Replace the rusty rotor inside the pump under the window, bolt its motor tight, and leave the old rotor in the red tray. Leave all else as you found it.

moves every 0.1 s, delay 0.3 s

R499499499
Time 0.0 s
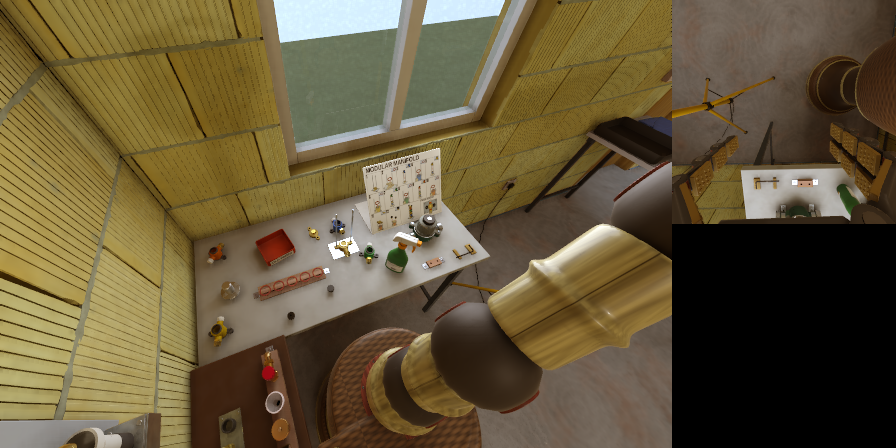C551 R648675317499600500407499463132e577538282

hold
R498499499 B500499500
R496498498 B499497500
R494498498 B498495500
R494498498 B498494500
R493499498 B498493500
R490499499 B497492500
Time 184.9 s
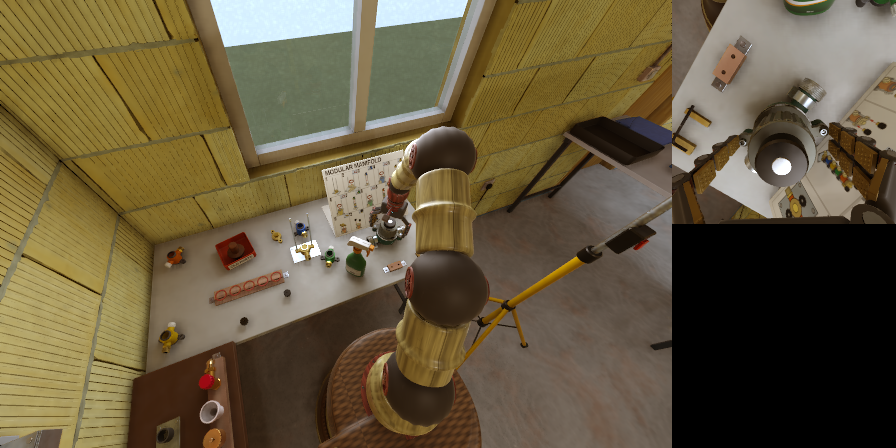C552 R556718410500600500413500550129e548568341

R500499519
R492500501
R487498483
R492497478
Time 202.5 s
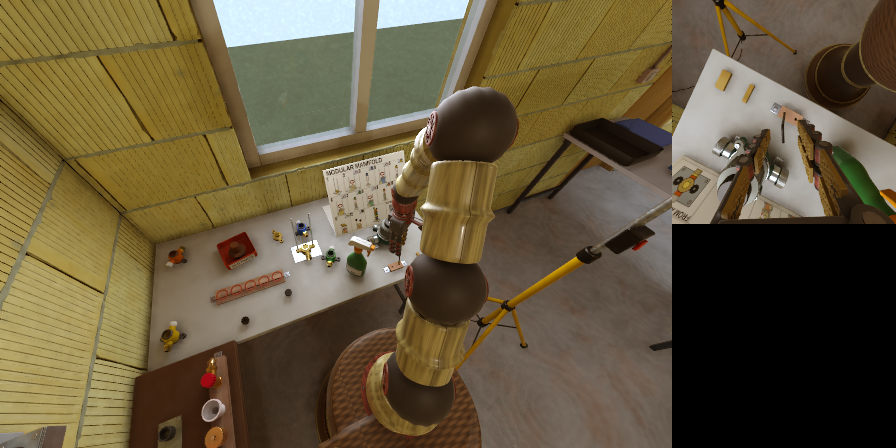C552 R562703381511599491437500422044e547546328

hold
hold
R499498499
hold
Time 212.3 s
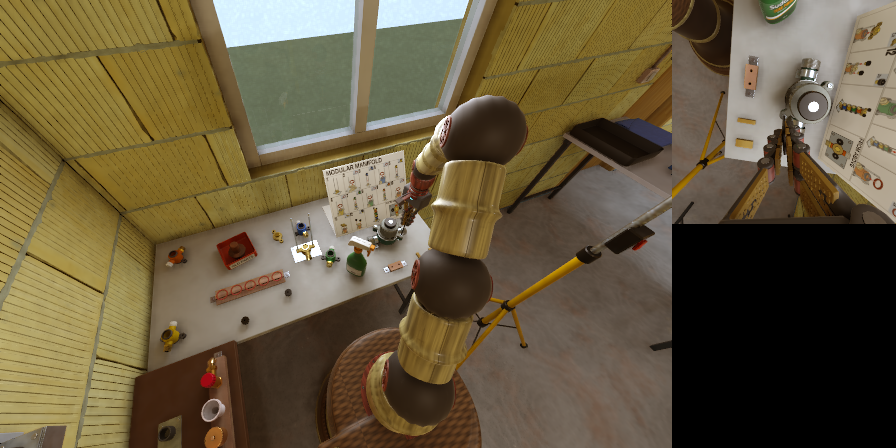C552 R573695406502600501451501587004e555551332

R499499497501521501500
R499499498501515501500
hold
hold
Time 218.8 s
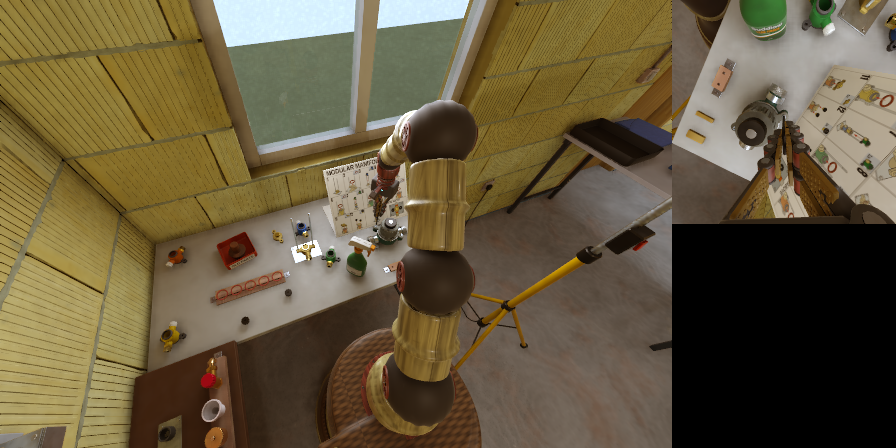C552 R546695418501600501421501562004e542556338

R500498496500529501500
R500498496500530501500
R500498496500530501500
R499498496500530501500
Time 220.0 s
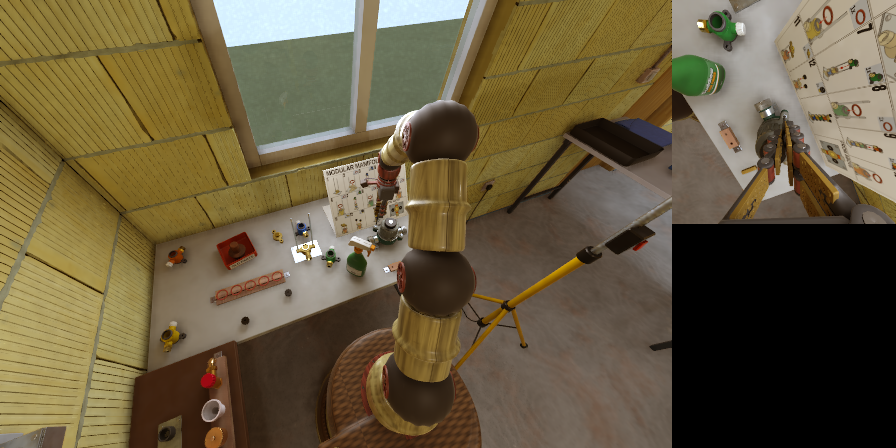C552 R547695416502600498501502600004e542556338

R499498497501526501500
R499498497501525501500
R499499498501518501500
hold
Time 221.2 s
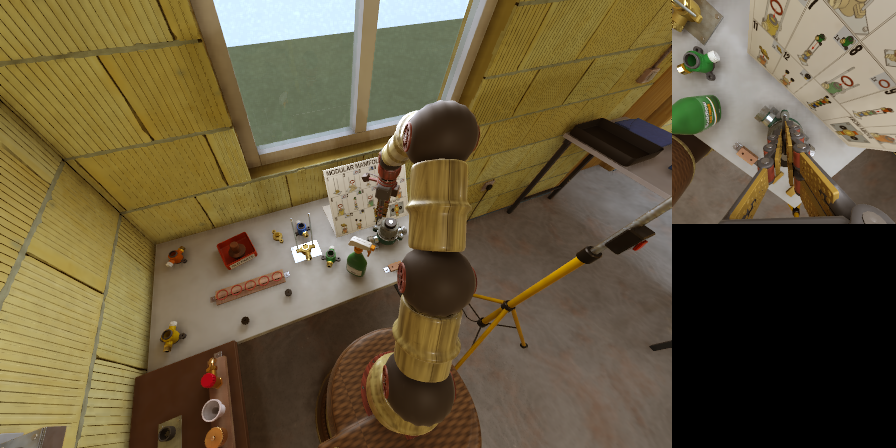C552 R547695415501600497545502589004e542556338

R499499498502506500500
hold
hold
R500498499501495501500
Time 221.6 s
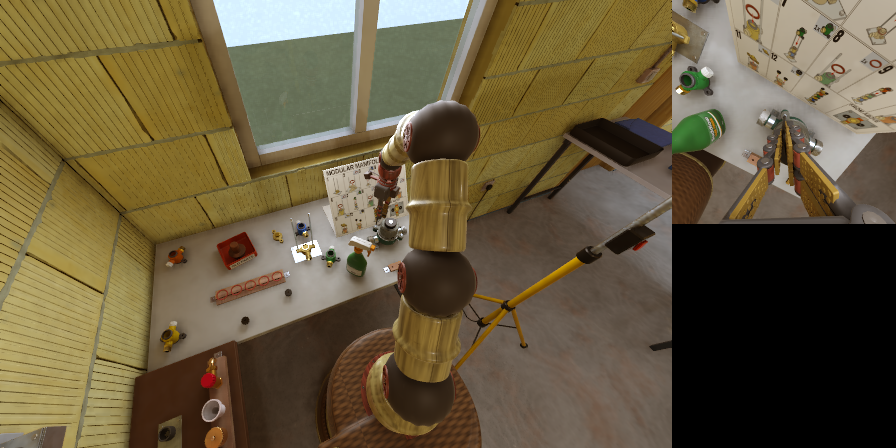C552 R547695415501600497559502581005e543556338

R500496500501487501500
R498481501501489500500
R496463500501493500500
R496452498501491500500
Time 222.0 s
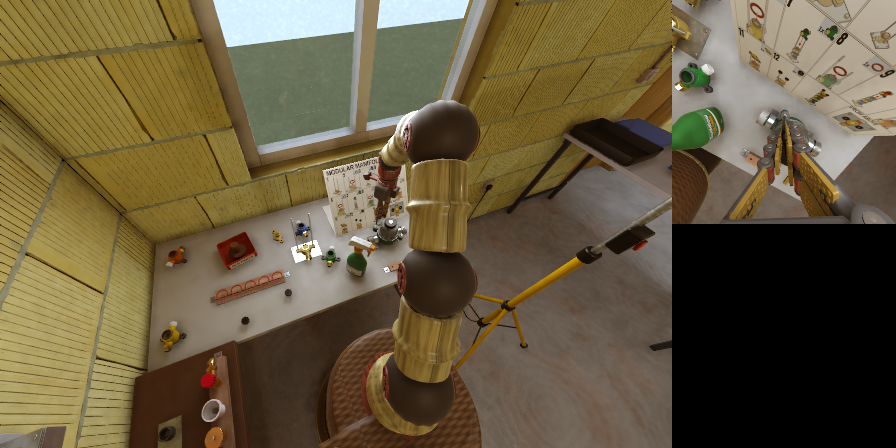C552 R547695415501600498553502585004e542555338

R499455494500484500500
R506470489499470500500
R511485484499457500500
R514496479499450500500
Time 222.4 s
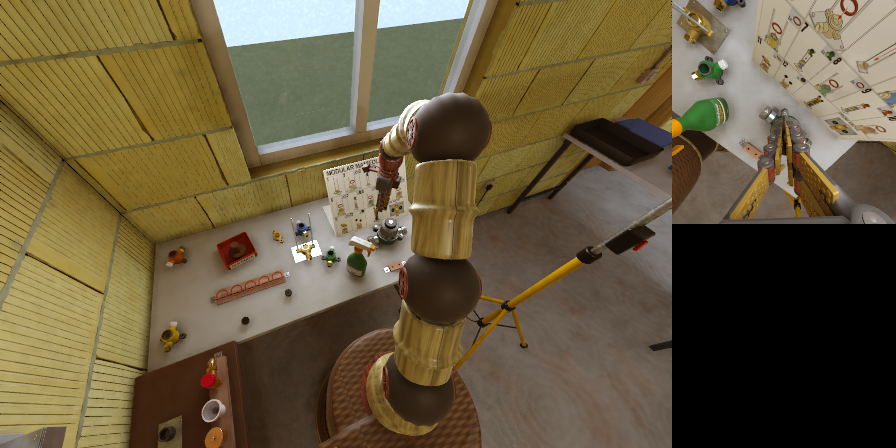C552 R546682415501600499541500591004e542550332

R514497479500449499500
R513498478500449499500
R512499478500449499500
R511499477499449500500
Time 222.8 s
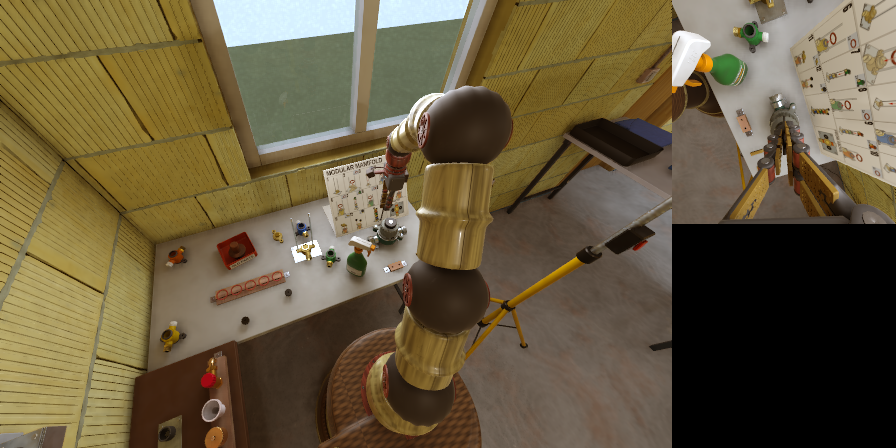C552 R551676408501600499474501597004e544544323

R510499477499449499500
R510498477500449499500
R510498476500448499500
R510498475500448500500
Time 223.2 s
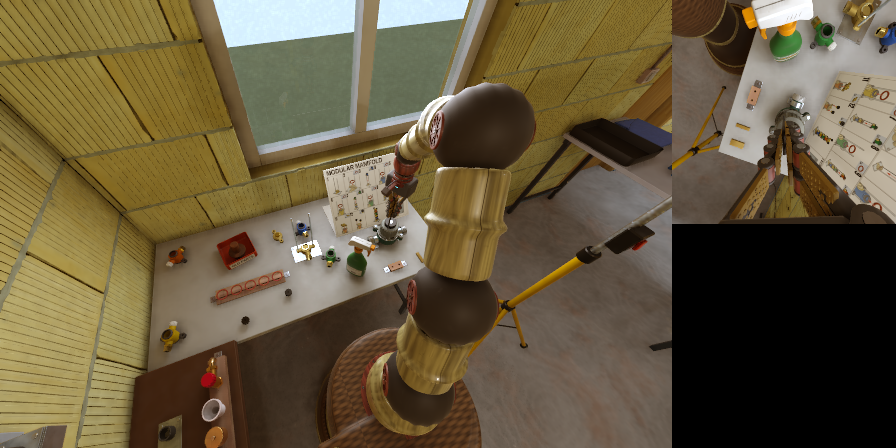C552 R555677400501600500417501556004e545541318

R510498474499449500500
R510499474499449499500
R510500474500449499500
R509507475500452499500
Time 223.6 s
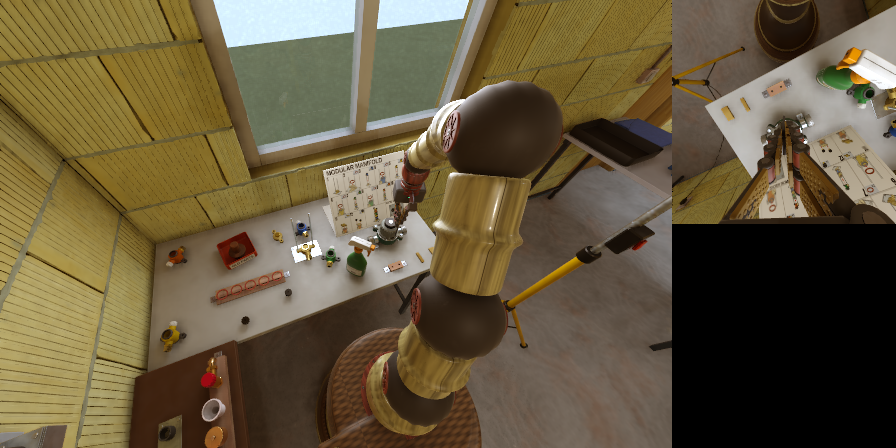C552 R559676391500600501400500496004e546538313

R508515477500459500500
R505524485499474500500
R502530494
R500533499500498499500
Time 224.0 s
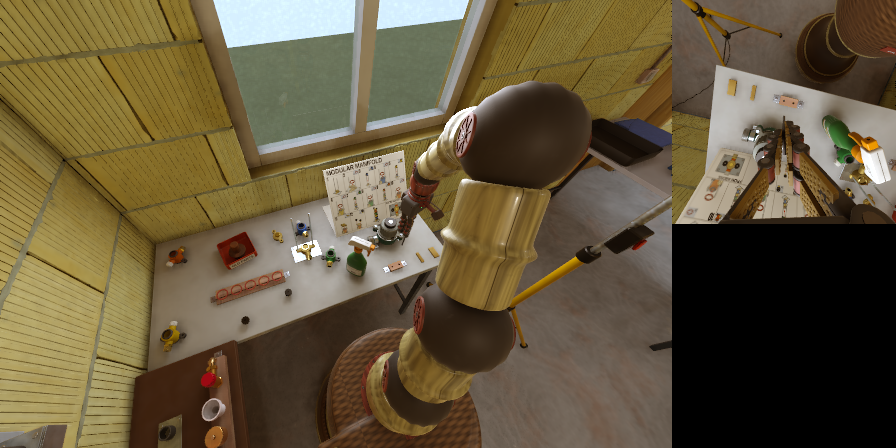C551 R563680381499600501429500429004e548536307

R499533500
R499532498
R499531497
R500525498
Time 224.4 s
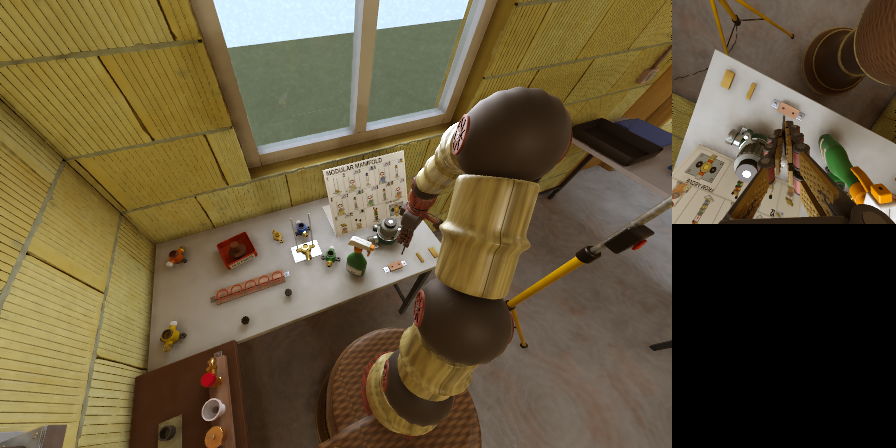C552 R564693379500600500436500423004e550541315

R500518499
R500509499
R499504498
hold
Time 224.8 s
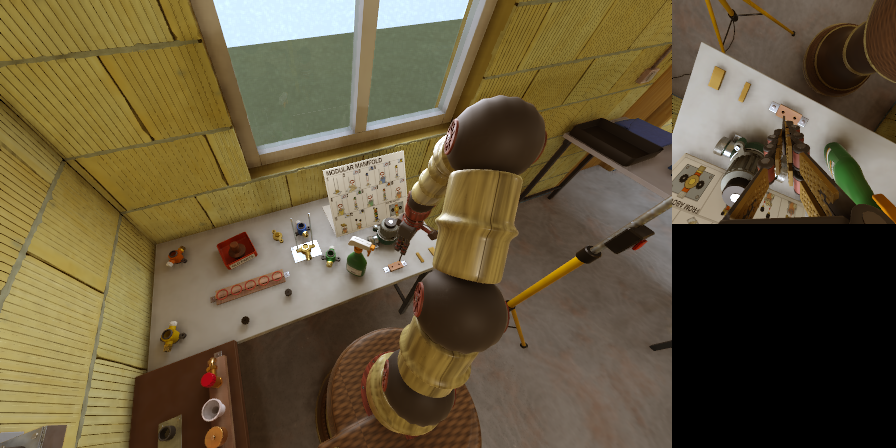C552 R564704379500600501436500423004e552546321

hold
hold
R501501498
R502505498
R502506497
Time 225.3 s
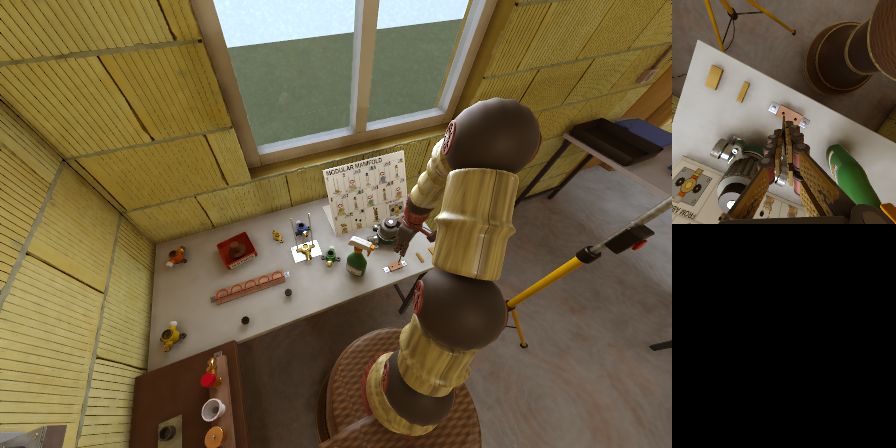C552 R564706379500600501436501423004e552548323

R502505498
R501503498
R500502498
R499501499
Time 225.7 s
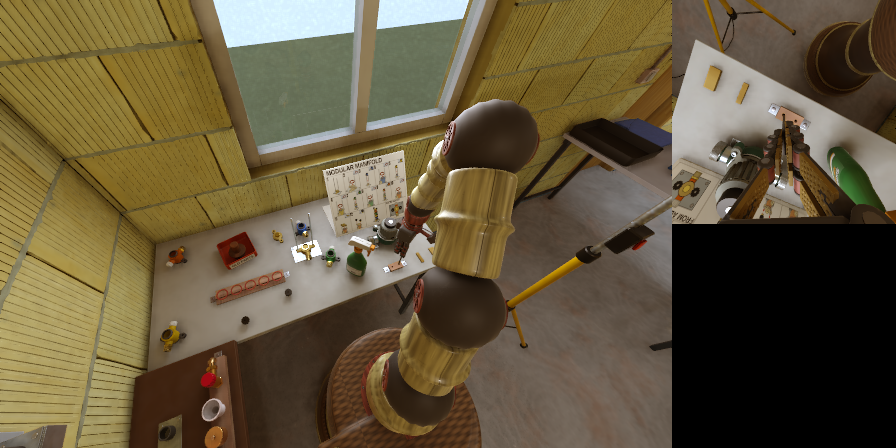C552 R565708379500600501436500423004e553549324

R499502499
hold
hold
hold
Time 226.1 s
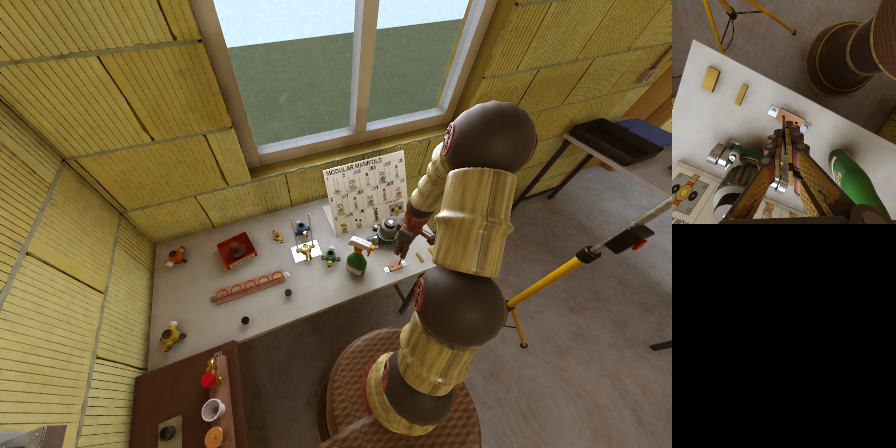C552 R565710378500600501436500423004e553550325

R500500499
R500502499
R500504499
R499503499
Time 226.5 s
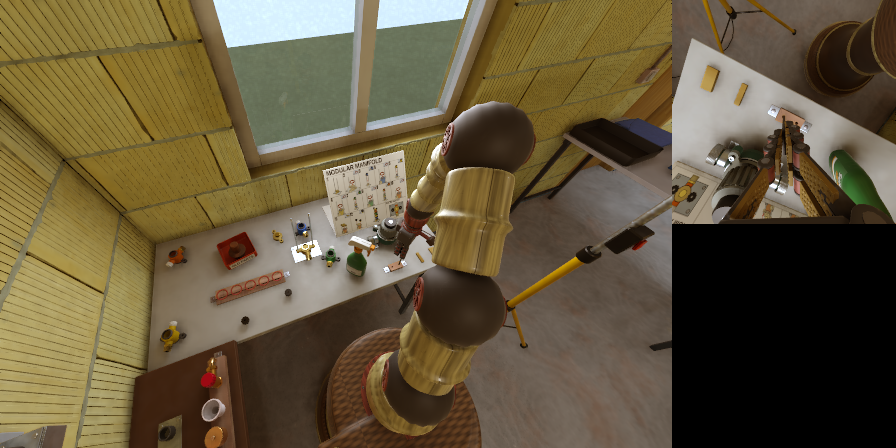C552 R565710378500600501436501423004e553550326

hold
R499499499501499500500
hold
hold
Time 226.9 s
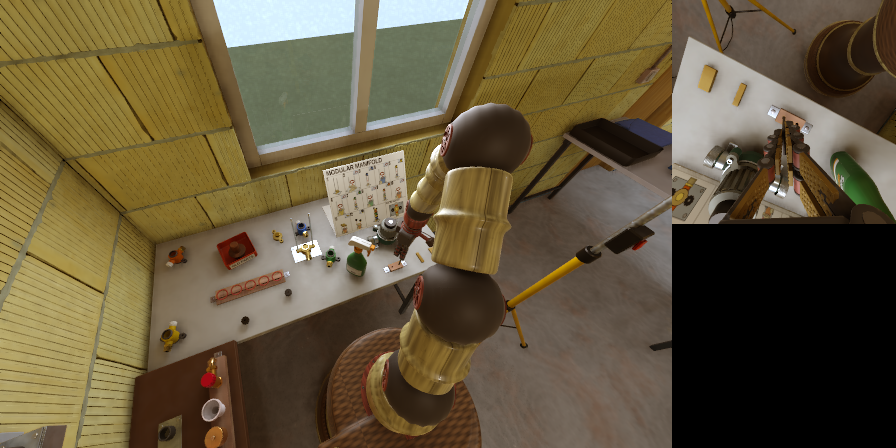C552 R565712378500600501436500423004e554551327

R500498499500500500538
hold
hold
hold
hold
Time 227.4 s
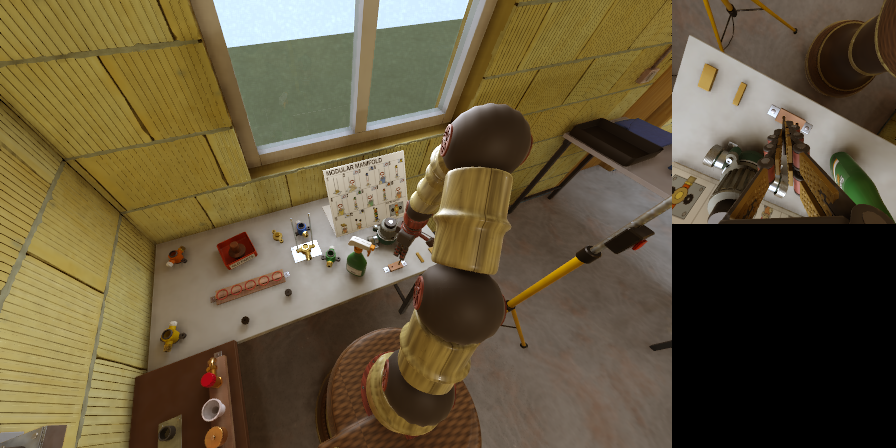C552 R565712378500600501437501422004e554551327

hold
hold
hold
hold
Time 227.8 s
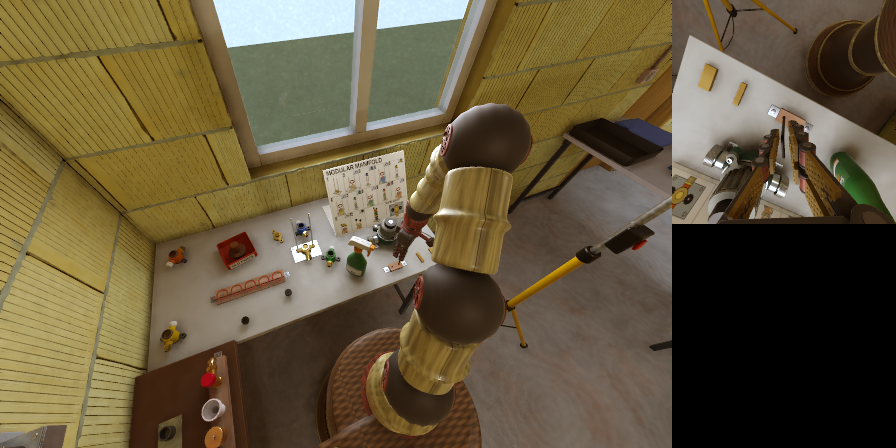C552 R565712378500600501437501422019e554551327

hold
hold
hold
R500490498500500500482
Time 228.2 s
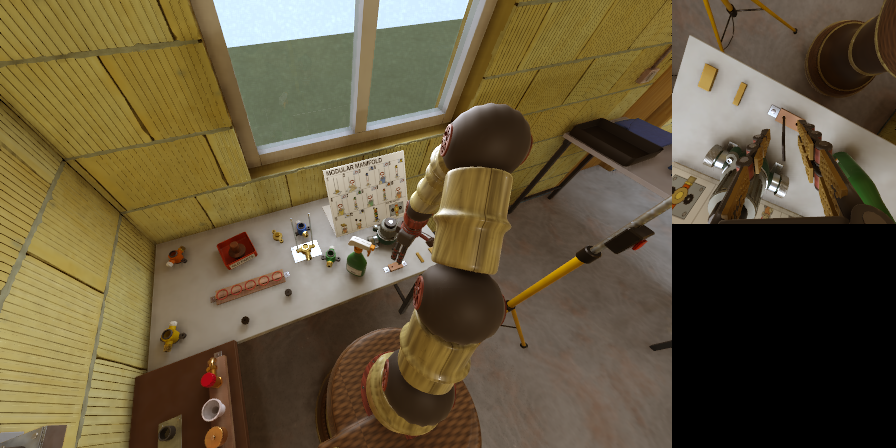C552 R565712378500600501437501422044e554551327

R500480498500499499500
R499469495504493496500
R498467491507486493500
R497474488508481490500
R497486488508479488500
R498494489507479487500
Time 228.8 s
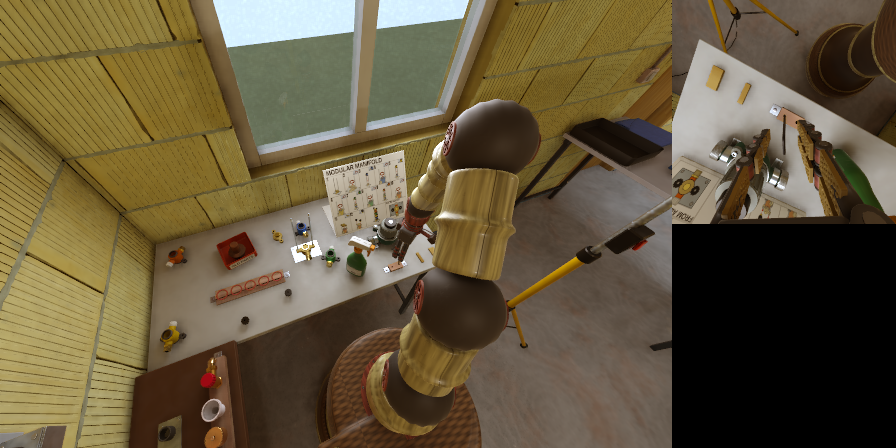C552 R565706378501600503440503420042e552547321

R497495490507479487500
R497494489507480487500
R497494488506481486500
R498494489505482486500e489510468
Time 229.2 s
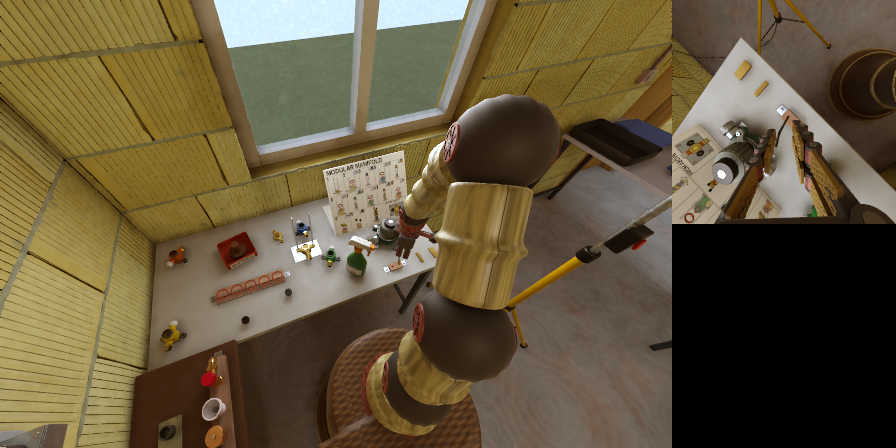C551 R564699374514598516466520408026e546541310

R498495490504483486500
R498496489504481482500
R498496487505477476500e490514471
R497496484505474472500
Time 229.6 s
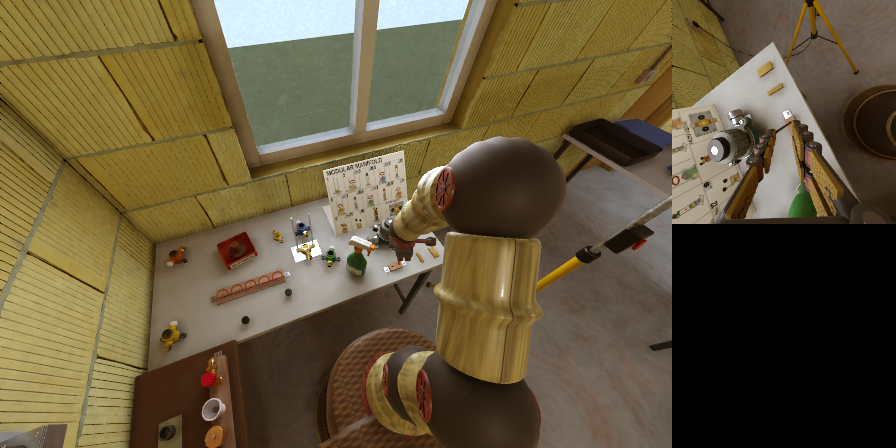C551 R564697371526592530497532405026e541544296

R495502488504473468500
R494509492504475464500
R492519498505480465500
R491527504506485468500
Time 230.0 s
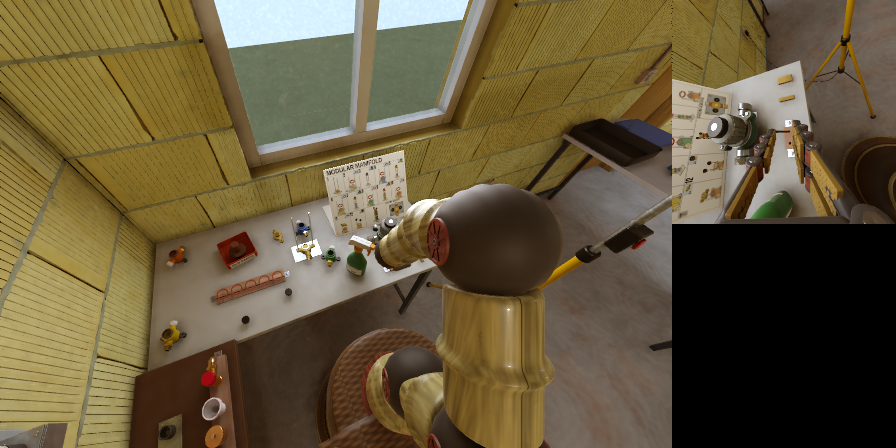C551 R563696366541579546536532412026e538550284

R491532507505489470500
R492532506505491471500
R494528504504494475500
R497523503503496479500
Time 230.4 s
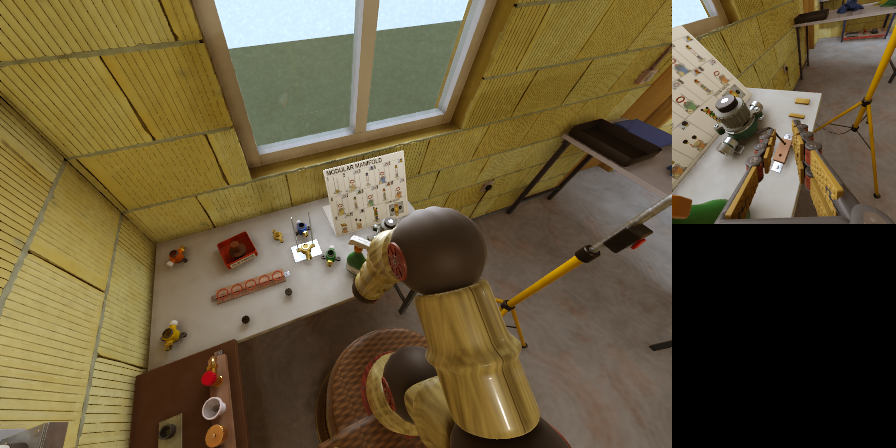C551 R559703365556552564570511429026e529566294

R499519505502497483500
R505515508501497488500e487537533
R510511512501498493500e496523535
R514506515e504513530
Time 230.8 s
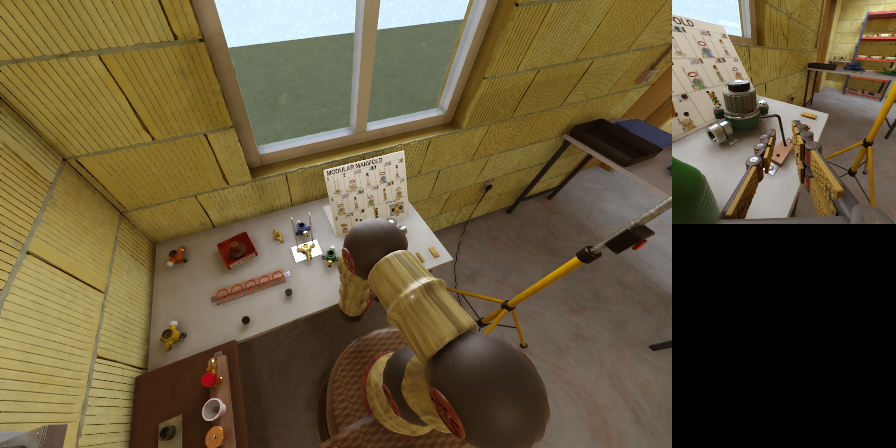C551 R557714367564526572576488437026e517592309

R514503514
R514501513
R512501511
R507500507
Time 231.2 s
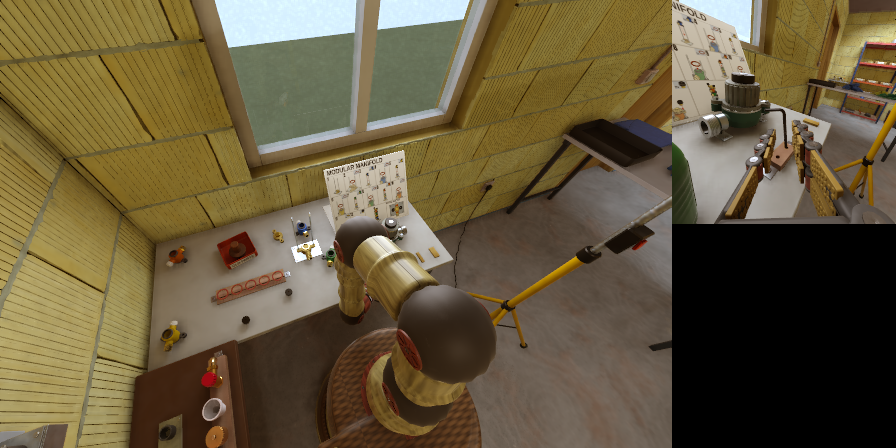C552 R560720372565517574576479438026e515603321

hold
hold
hold
R501499499
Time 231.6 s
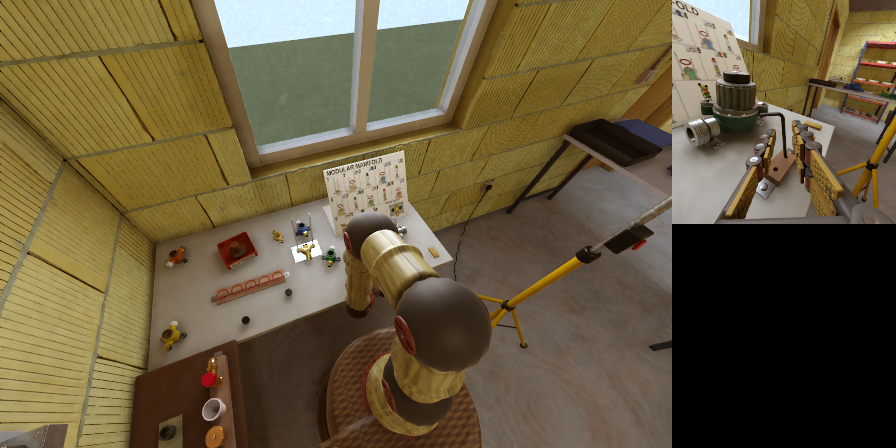C551 R564721377565517574576480438026e519604325

hold
R502499500
R502499500
hold
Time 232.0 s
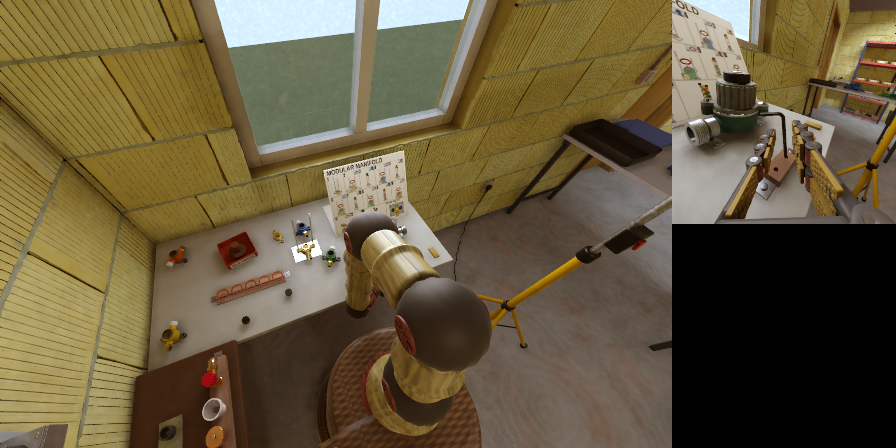C551 R564721377565517574576479438026e519604325

hold
hold
R501499499500500500474
hold
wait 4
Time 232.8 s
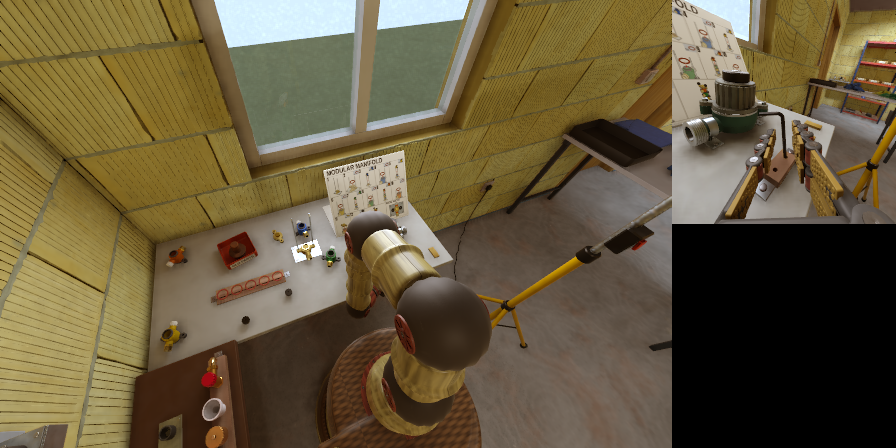C551 R564721377565517574576479439026e520605325

hold
hold
hold
hold
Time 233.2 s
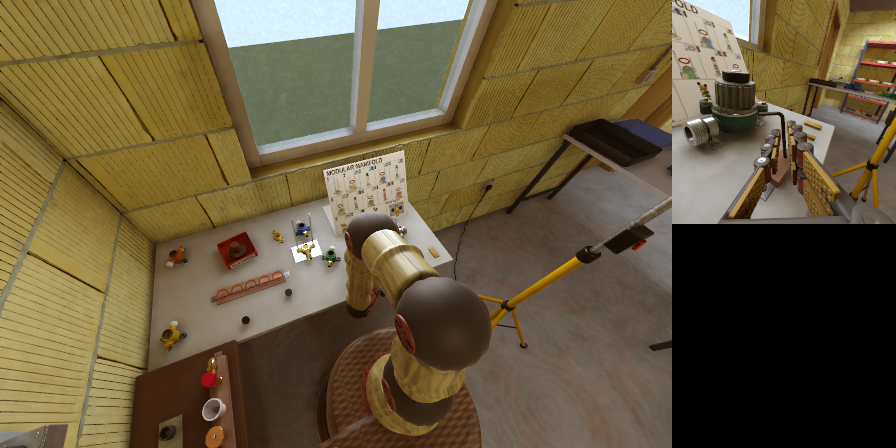C551 R564721377565517574576479439006e520605325

hold
hold
hold
hold
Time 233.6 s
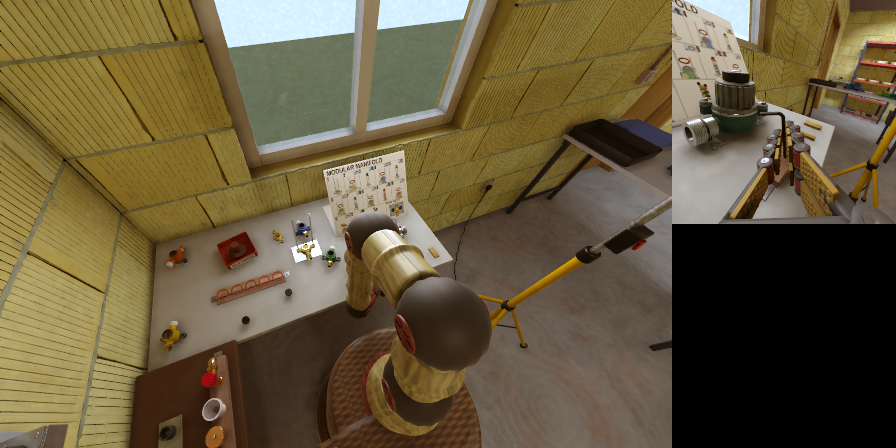C551 R564721377565517574576479439005e520605325

R499493500
R499486501
R500477501499501501500
R504473499498502502500
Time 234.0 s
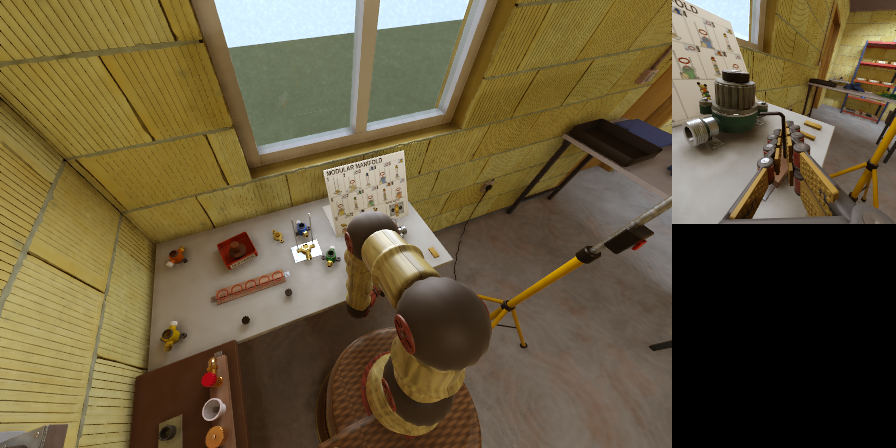C551 R564721377565517574576479439004e520605325

R518476496493505506500
R533483492488509511500
R541489491484511514500
R542492491483512516500
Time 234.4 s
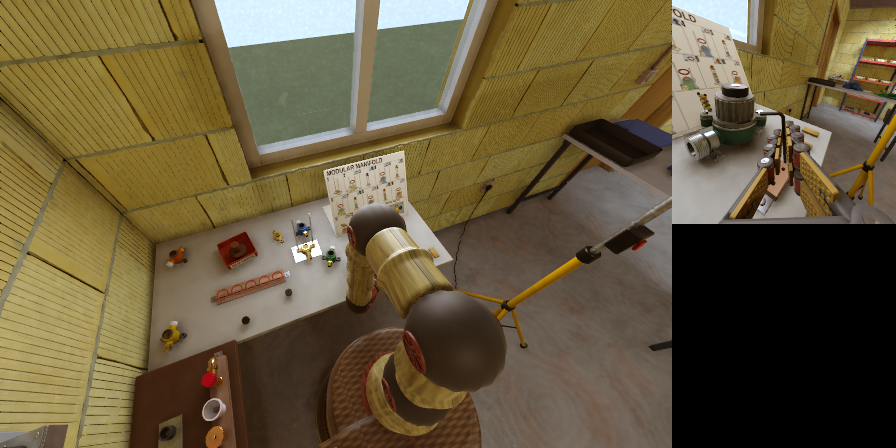C551 R565713377566521573576479438004e521596322

R539495493484513517500
R536496495484513518500
R533498497485513519500
R531498500486513520500
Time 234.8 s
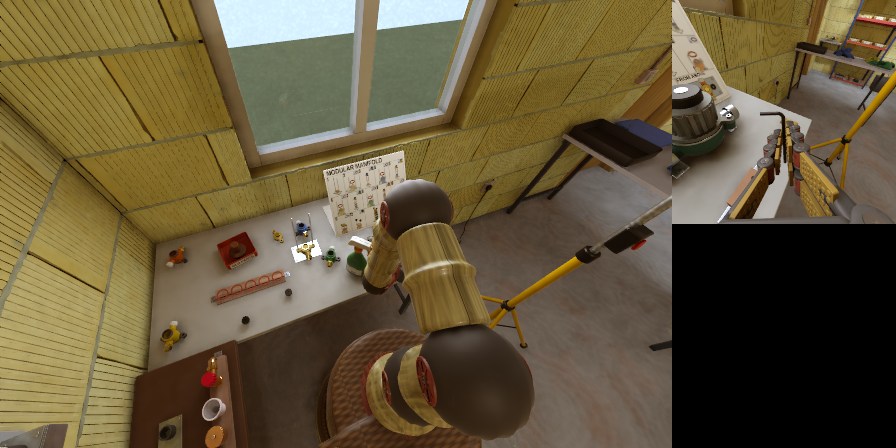C551 R580709374568548555570480431004e533575316

R527500502487513521500
R523502505488512522500
R517503506490510520500
R512503507492509517500
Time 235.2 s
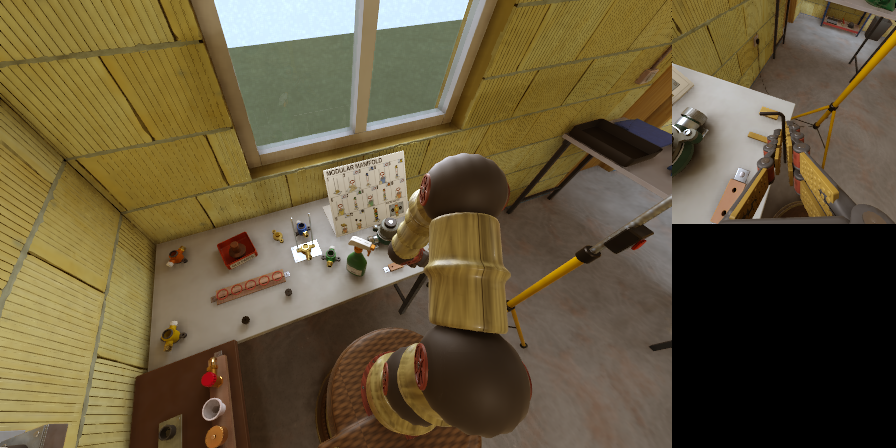C551 R593709373559575531562483423004e545561313

R508503506494508515500
R506503507495507514500
R505503507496506514500
R504503507496506513500
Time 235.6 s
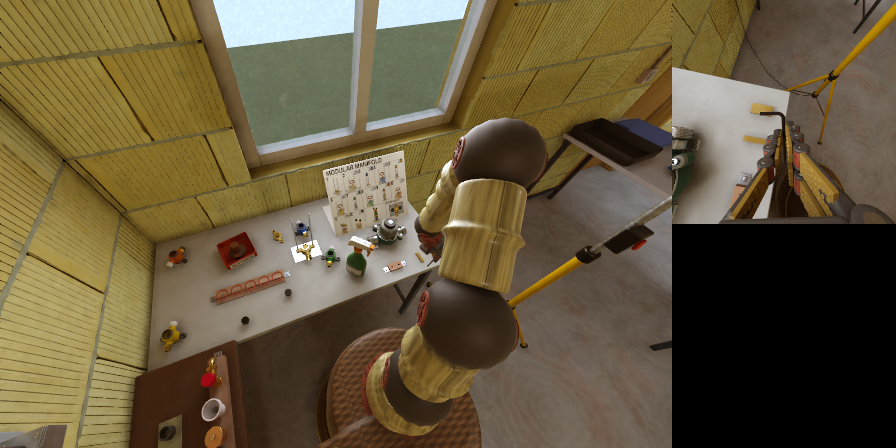C552 R599711375539591512554488417004e557553322

R503503507496506513500
R502504508496506515500
R500506511496507518500
R499508513496507520500
